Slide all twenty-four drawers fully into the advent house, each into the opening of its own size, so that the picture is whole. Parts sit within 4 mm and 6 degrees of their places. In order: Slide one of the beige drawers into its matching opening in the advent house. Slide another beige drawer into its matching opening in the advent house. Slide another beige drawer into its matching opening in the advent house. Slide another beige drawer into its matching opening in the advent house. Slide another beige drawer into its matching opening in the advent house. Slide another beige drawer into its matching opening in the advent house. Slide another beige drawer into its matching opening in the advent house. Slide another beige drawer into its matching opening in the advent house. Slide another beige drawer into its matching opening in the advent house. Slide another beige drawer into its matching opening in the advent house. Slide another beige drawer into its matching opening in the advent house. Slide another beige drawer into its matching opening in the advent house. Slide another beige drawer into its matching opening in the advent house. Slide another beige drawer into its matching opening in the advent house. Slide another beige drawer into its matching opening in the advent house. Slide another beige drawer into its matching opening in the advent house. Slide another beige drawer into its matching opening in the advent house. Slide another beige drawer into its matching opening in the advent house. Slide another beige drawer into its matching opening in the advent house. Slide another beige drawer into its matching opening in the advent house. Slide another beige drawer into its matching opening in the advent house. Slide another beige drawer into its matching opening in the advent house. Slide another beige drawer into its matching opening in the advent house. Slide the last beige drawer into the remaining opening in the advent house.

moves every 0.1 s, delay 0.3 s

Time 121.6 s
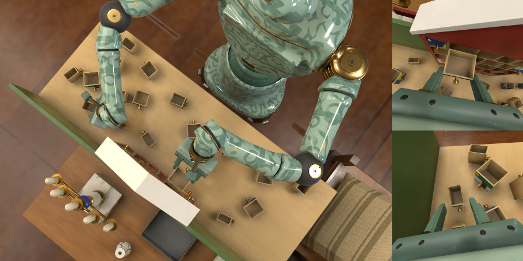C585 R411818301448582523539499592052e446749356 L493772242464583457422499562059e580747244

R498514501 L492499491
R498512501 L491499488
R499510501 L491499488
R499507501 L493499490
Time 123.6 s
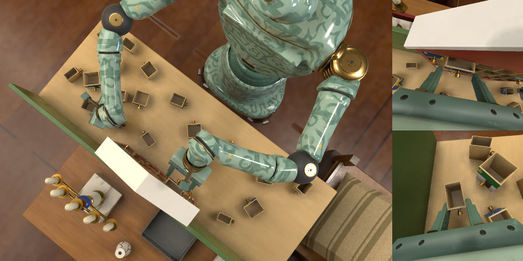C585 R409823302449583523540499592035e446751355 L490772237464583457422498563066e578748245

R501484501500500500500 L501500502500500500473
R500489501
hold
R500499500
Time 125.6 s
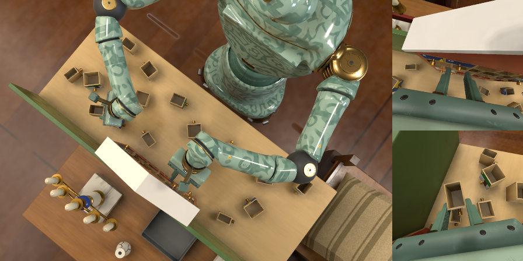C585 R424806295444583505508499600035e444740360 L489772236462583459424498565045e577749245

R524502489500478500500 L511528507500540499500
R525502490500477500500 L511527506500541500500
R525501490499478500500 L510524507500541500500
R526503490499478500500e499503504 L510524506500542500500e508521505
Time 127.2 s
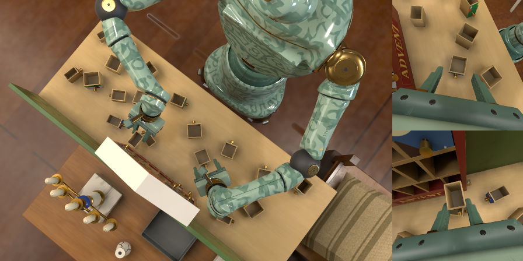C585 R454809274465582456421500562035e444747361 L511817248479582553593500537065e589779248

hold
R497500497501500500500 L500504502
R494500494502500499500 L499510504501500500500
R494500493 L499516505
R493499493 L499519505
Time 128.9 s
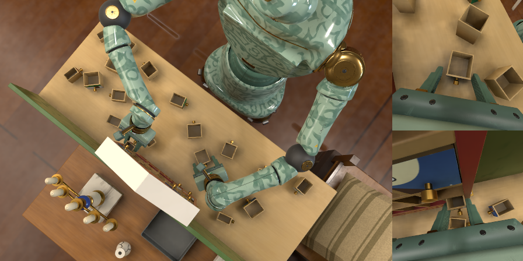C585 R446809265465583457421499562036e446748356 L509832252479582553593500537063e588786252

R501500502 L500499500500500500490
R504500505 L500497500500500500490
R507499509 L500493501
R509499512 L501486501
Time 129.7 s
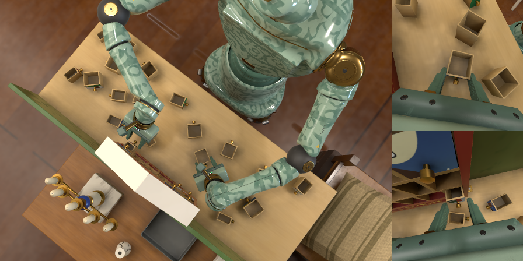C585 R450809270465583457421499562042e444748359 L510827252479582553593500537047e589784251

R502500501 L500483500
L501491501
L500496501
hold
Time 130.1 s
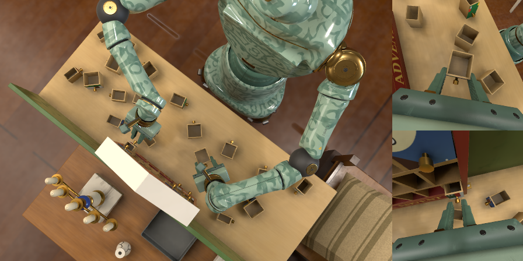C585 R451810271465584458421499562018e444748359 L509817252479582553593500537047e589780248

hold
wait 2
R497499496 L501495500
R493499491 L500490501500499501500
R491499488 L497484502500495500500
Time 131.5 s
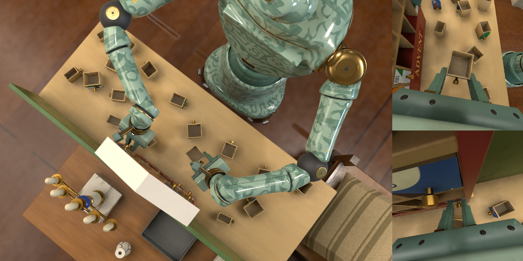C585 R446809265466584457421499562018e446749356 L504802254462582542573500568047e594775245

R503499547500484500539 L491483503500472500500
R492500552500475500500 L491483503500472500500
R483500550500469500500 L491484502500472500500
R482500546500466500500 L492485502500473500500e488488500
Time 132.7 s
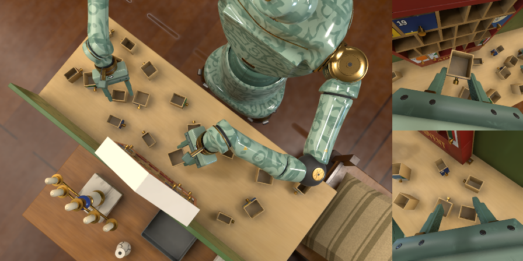C585 R436811314522584450409500459065e440750411 L491780257449583476456499590047e582754243

R477509553500469501500 L485489490500483501500
R480511544501477500500 L488496485500490501500
R487513528501486500500 L492498487500495500500
R495513513501494501500 L495499493
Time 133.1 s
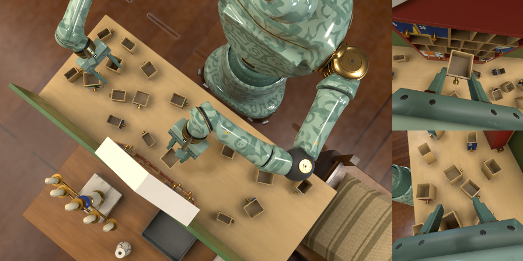C585 R428813334545582466439500420065e441752412 L486772257461583461428499570047e572744248

R499507505501498501500 L498499498
hold
L501500500
hold
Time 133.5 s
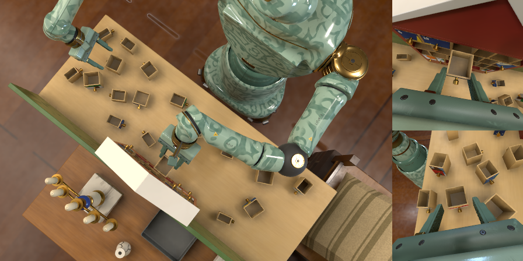C585 R422818347552582477459500409065e440754411 L482772252465583457422499562047e568742250

hold
R501502500501500500505 L499499498
R502506500501500501500 L497500495501500500500
R502510500 L495500493
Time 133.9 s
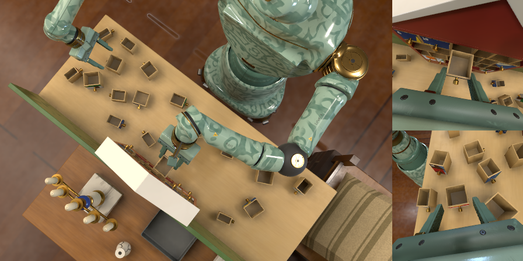C585 R422818347552583477460500408065e440754411 L482772252465583457422499562047e568743250

R503512499 L494499492
R503513499 L492499490
R503513499 L491500488
R502510500 L491500488
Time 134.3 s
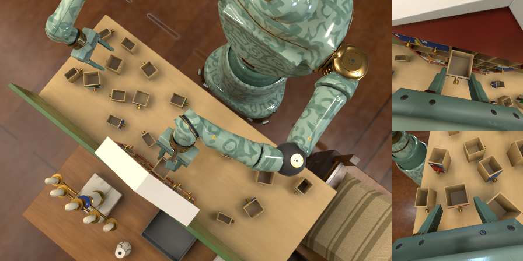C585 R423821347551583478460501408070e440755411 L480772250465584458422499562047e568743251

R501506500 L493500490
R501503500 L496500493
R501502500 L498500497
hold
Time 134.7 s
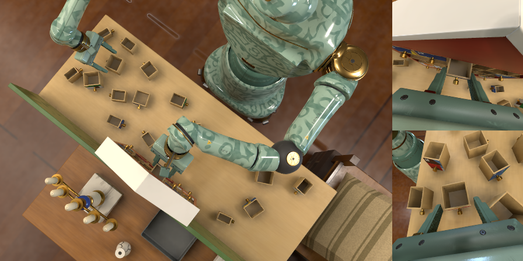C585 R424827347551583478460501408070e440757410 L476772245465584458422498563047e565744252

hold
R500499500501500500460 L500499500500500500510
R500499500501500500460 L500499500500500500507
R500499500500500500460
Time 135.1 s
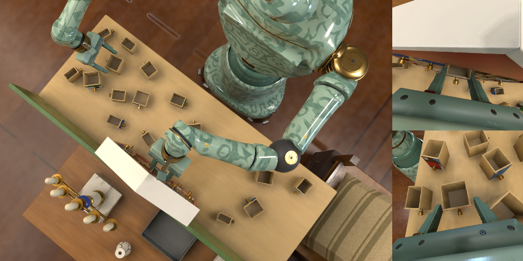C585 R424828347551583478460501408070e440758409 L475772243465584458422498563047e564744253

R501500501500500500490
R501499501500500500490 L501500501
R501497500500500500490 L504500504
R500493500 L507500508
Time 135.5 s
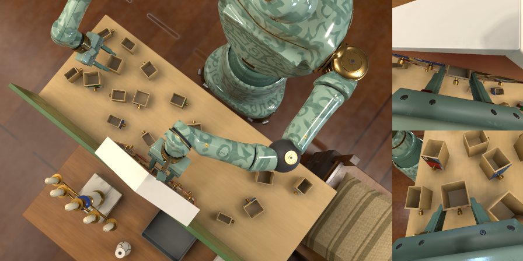C585 R424828347551583479460501408053e440758409 L475772243465584458422498563054e564744253

R500486501 L509499511
R501480501 L509499511
R501476500 L506499507
R500475500 L503499504500500500464
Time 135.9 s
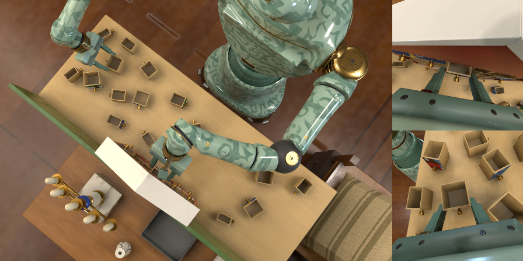C585 R424827347551583479460501408053e440757409 L476772244465584458422498563054e565744252

R500478500
R501483500 L501500501
R501490501
hold
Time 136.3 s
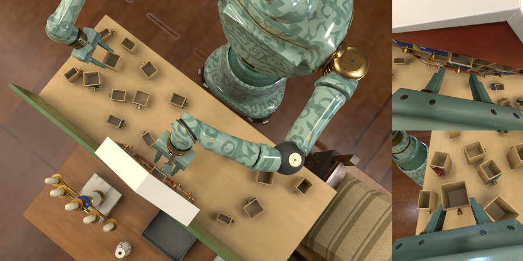C585 R424816347551583479460501408053e441753412 L479772248464583458422498563033e567744251

L501499500
hold
hold
hold
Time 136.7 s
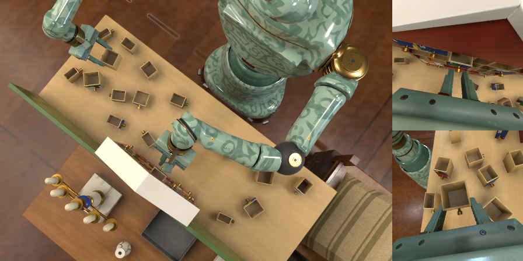C585 R424812347551583479460501408053e441753413 L479772248465584458422498563018e567744251

R501494500 L497499496
R502488498 L494499492
R508487490500504500500 L492500490
R515488480500509500500 L492500489
R520490470500513500500e500495501 L494499491
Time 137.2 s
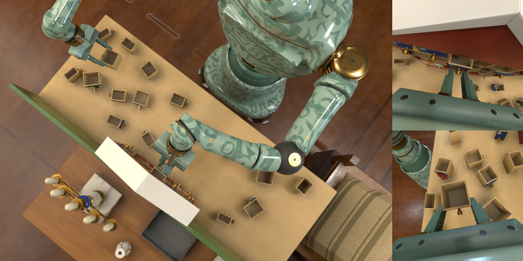C585 R424811347551583479460501408053e441752413 L478772246465584458422499562018e567744251

R523494465499517500500e499495499 L496499494
R525496464499521499500 L497499497
R523497466499524499500 L500499500
R521499466500525500500 L505500506
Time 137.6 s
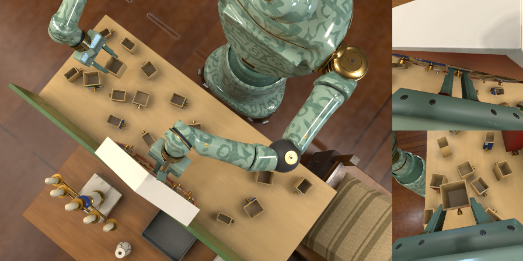C585 R431807336547584471446501416053e441751413 L475772242465584458422498563018e564744253

R521499466500526500500 L514501513500500500540
R520499468499526500500 L529505516500496500540
R519499469499527500500 L544511513500490500540
R519499469499527500500 L553517503500484500526
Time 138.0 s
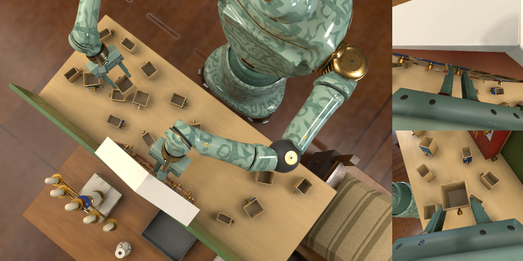C585 R442806319531584455417501445053e440750412 L477772245465584458422498563019e566744252

R518500469499527500500 L557522492500479500500
R518501470500527500500 L557524487500475499500e531497487
R518501471500527500500 L555525485500472499500
R518501470499526500500 L553526482500470499500
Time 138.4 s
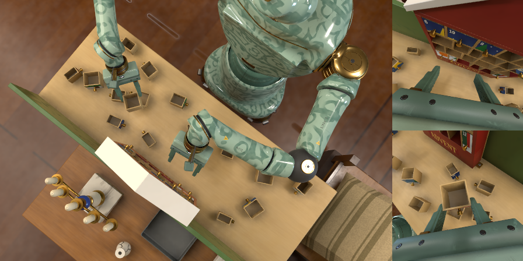C585 R450806305510583446401500483053e439750405 L498779246474583450410498544076e580744244

R519502469499526500500 L551527478500469500500
R520503469500526500500 L548528474500470500500
R520503469499525500500e509498443 L545529472500471499500
R521503467499522500500 L542532471501472499500e515495497
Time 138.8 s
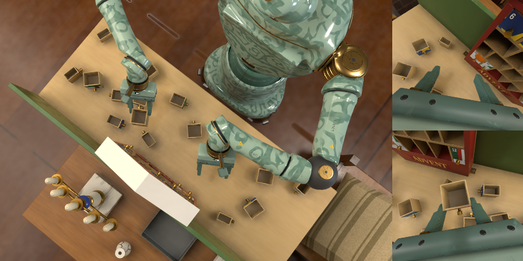C585 R457807291487583446403500522053e438750386 L521791238498583444400498501076e591741241

R520503466499520500500 L540533469501474500500e509481500
R509501467499515500500 L537531468500478500500e509488500
R499500471500510500500 L534530470500483500500e511505498
R494500480500505500500 L522527481500490500500e510515497
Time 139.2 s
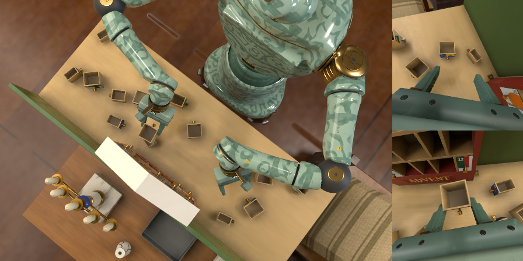C585 R466809276469583453416499554053e444749360 L540805224521583449408499460076e597738239

R493500488 L511520491500495500500e504514498
R495499496 L503509498
R498498500
hold
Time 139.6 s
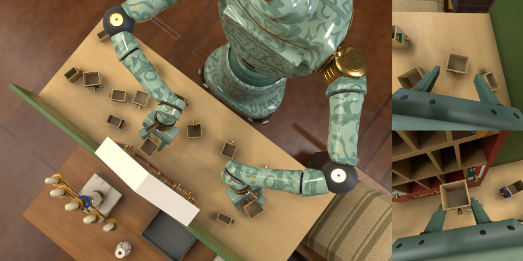C585 R464809266464582456421499562053e449750351 L550817214530583454417499444076e601742238

hold
R497500497501501499500 L501504499
R495500494 L503509497
R495499492501500499500 L504514496501500501500
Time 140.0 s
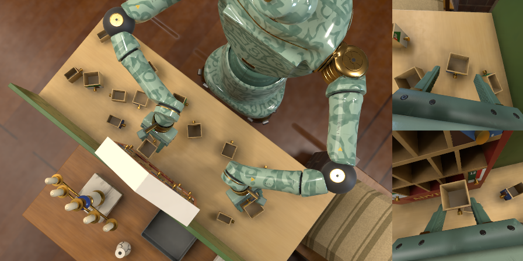C585 R464809266464582456421499561053e449750351 L550818214531583454417499444076e601743238

R494499492 L504518496
R492499491 L503519496
R491499489 L503518497
R492499489 L502514498
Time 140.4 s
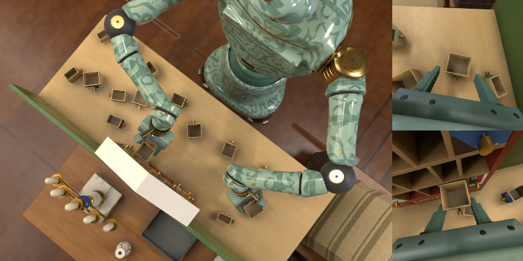C585 R461809262465584458422499562053e450750349 L551824212530584454417499444076e602747238

R494499492 L501510499
R496499495 L501505500
L501503500
R500499499
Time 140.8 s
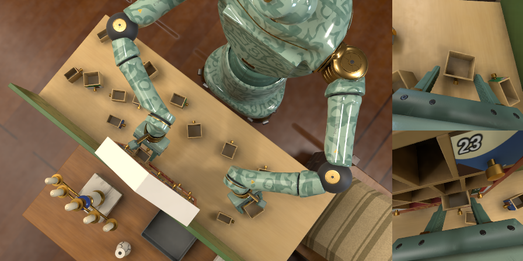C585 R457809258465584457422499562053e451751347 L552830211530584454417499444076e601751238

hold
hold
R501500501500500500510 L500499500500500500460
R501500501500500500507 L500499500500500500460
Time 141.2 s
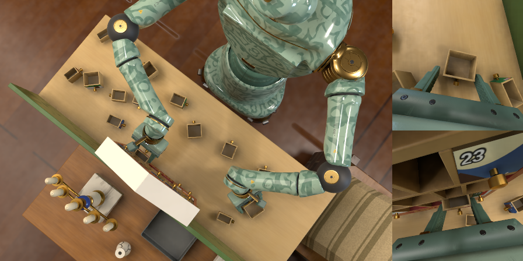C585 R456809257465584457422499562053e451751347 L552831211530584454417499444076e601752238

L500499501500500500460
R500499500 L501499501500500500490
R500499501 L501499501500500500490
R504499505 L500497500500500500490
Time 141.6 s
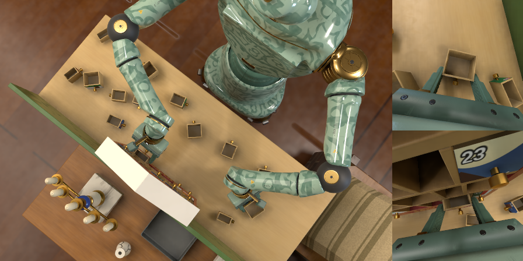C585 R457809257465584457422499562060e451751347 L552831211530584454417499444059e601752238

R507499510 L500493500
R508499512 L500486501
R509500512 L500480501
R507500508 L501476500
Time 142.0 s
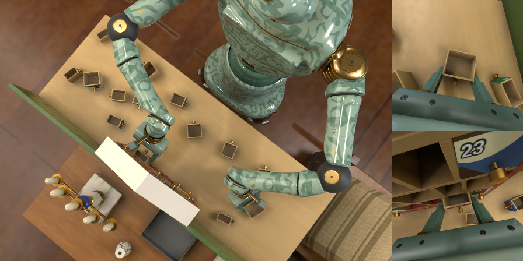C585 R458809259465584457422499562060e451751348 L552830211530584454417499444059e601751238

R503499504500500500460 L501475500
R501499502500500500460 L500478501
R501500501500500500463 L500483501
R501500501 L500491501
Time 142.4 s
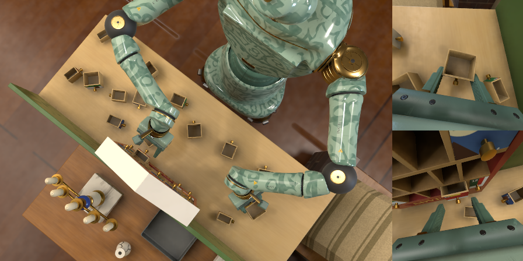C585 R461809262465584457422499562055e450751350 L552820211530584454417499444059e604745238

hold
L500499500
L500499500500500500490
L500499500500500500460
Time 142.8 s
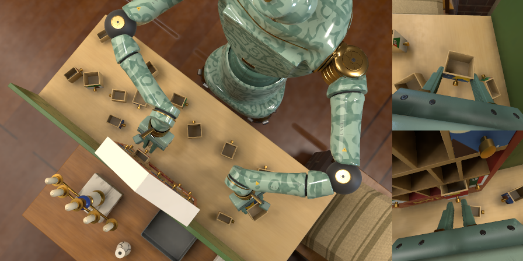C585 R461809263465584457422499562018e449751350 L552816211530584454417499444056e604743238

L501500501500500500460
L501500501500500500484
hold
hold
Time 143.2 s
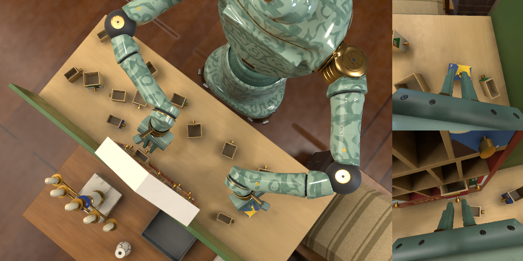C585 R461809263465584457422499562018e449751350 L552816211530584454417499444003e604743238

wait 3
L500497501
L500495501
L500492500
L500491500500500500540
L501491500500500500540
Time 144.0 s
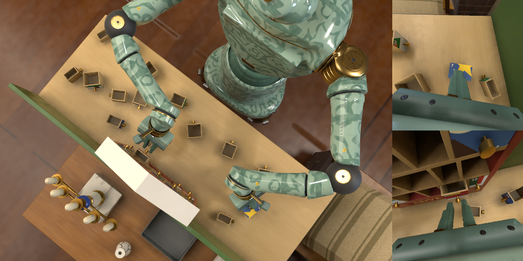C585 R461809263465584457422499562018e449751350 L552815211530584455417499444000e604742238

L501492501500500500540
L500494501500500500540
L500496500500500500535
hold
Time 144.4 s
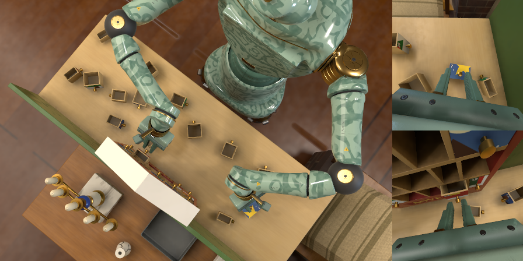C585 R461809263465584457422499562018e449751350 L552812211530584455417499444054e605740238

hold
hold
R497499496 L500496501500500500486
R493499491 L500493501
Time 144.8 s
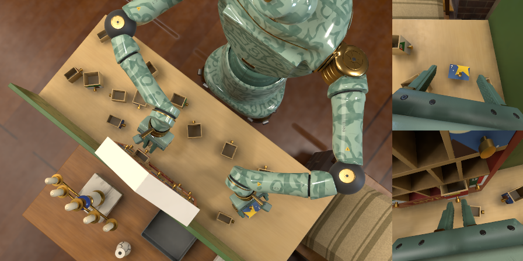C585 R461809263465584457422499562018e449751350 L552810211530584455417499444090e605740238

R491499489 L500490500503500503500
R491499489 L501488499507500505500
R493499491 L503494497513499509500
R495500493 L503501495518499513500
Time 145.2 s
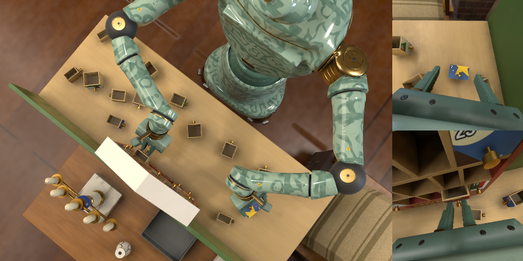C585 R458809259465584458422499562018e451751348 L552808211528585456417499444076e606738238

R497500496 L503505495520499514500
R500499500 L502505497521499515500
R504499507 L500505498521499515500
R510499515500499500540 L500505498520499515500
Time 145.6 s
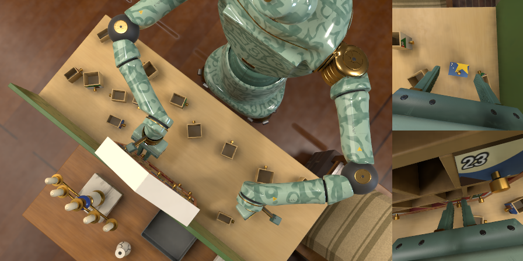C585 R456809256465584458422499562018e452752346 L553807209513597479418499443076e616741238

R513500531500496500540 L500505499520499516500
R514500544500491500540 L500505500520499516500
R506500552500485500540 L500504500520499515500
R499501556500480500540e476499563 L499504500521499515500
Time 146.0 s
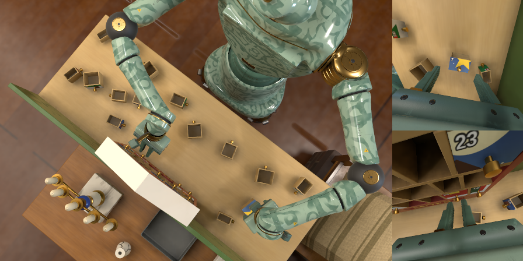C585 R459809261466584457421499561018e450751348 L553809208493599508419499441076e621745238

R496501556500476500526 L499505499520500515500
R496500553500473500500 L500505498518499515500e485524500
R496502554500471500500 L500506498516499513500e482526503
R496503554501471500500 L500508499512499509500e479523503
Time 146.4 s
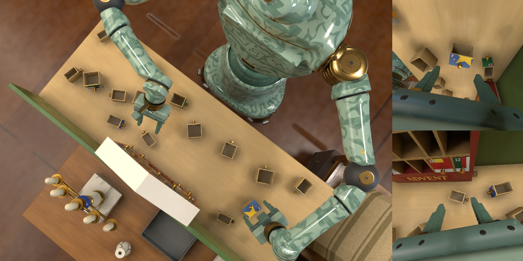C585 R461809284478583449408499539064e440751370 L553812208471588538420499440076e621752238

R496505554501471500500 L500508500507499505500e484516502
R496505553500472499500 L500507501e493509501
R496506555499473499500 Le498505500
R495507556499475500500 L500501500
